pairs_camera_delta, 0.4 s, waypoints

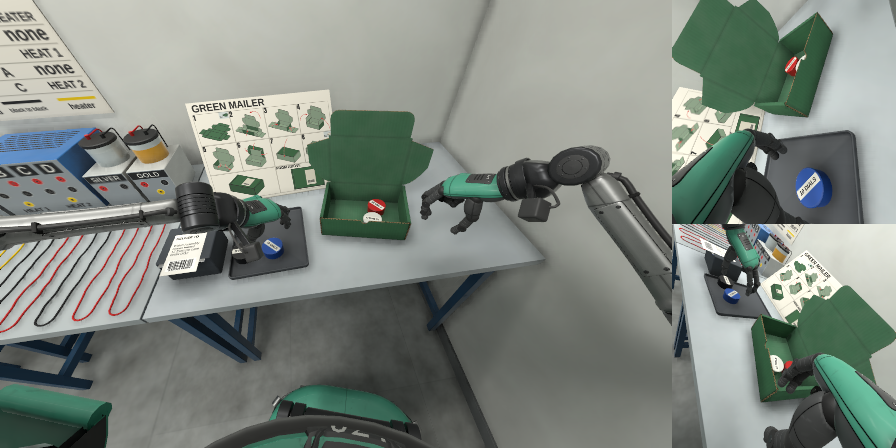R 230 -7 488, -6 62 78, -76 -54 37, 50, tips 15 15 124, 24 80 125, 6 79 125, -10 40 67, -22 39 59. L -164 26 550, -18 51 84, -66 57 -49, 85, tips 15 3 124, 24 -97 126, 7 -97 126, -10 -40 66, -21 -39 59. Base. Head 8 42. Camera 508, -2 -66 -75

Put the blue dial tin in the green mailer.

R: position x=+0 y=+0 z=+0 grip=+1 thumb thumb_x=+0 thumb_y=+0 thumb_z=+0 index index_x=+0 index_y=+0 index_z=+0 middle middle_x=+0 middle_y=+0 middle_z=-1 ring ring_x=+0 ring_y=+0 ring_z=+0 little little_x=+1 little_y=+0 little_z=-1 | L: position x=-4 y=+25 z=+32 rotation rx=-0.1 ry=-0.1 rz=+0.2 grip=-20 thumb thumb_x=+0 thumb_y=-13 thumb_z=+0 index index_x=+0 index_y=+11 index_z=+0 middle middle_x=+0 middle_y=+11 middle_z=+0 ring ring_x=+0 ring_y=+0 ring_z=-1 little little_x=+0 little_y=+1 little_z=-1 | base forward=+0 left=+0 turn_left=+0.0
